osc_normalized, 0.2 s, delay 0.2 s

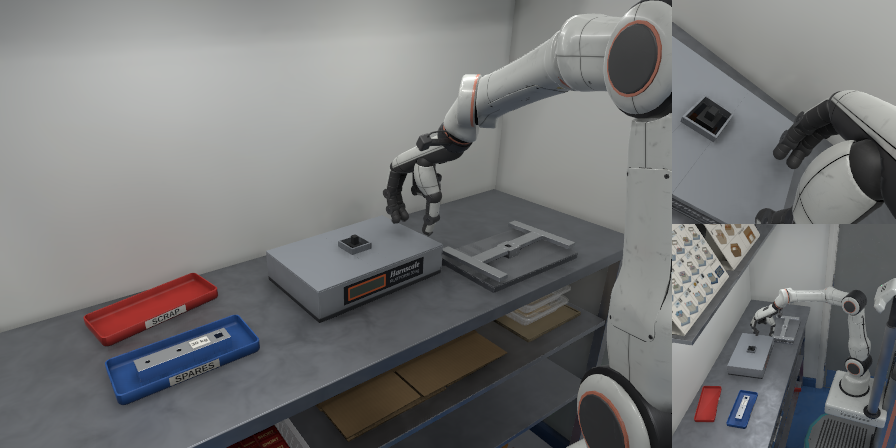R 644 -94 120, 0 -1 -100, 99 15 0, 62, tips 21 25 177, 33 108 178, 9 108 178, -14 57 93, -31 55 85. Base. Camera -151 450 531, 83 -38 -40, -43 -90 -3

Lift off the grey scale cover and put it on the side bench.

[0.070, 0.252, 0.047, 0.005, 0.001, 0.011, 0.09, 0.000, 0.000, 0.000, 0.000, 0.000, 0.000, 0.000, 0.000, 0.000, 0.000, 0.000, 0.000, 0.000, 0.000, 0.000, 0.000, 0.000, 0.000]
